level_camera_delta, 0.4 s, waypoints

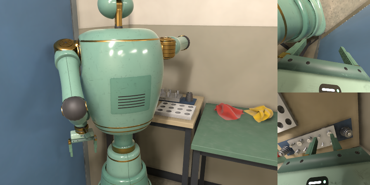R 59 432 1657, -5 99 -9, -88 -1 47, 42. L -287 673 1049, 0 100 0, -95 0 -31, 110. Base. Camera 1448, 0 31 95, 100 0 0

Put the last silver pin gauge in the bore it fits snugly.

R506455481510500494500 L500500500 B500500500
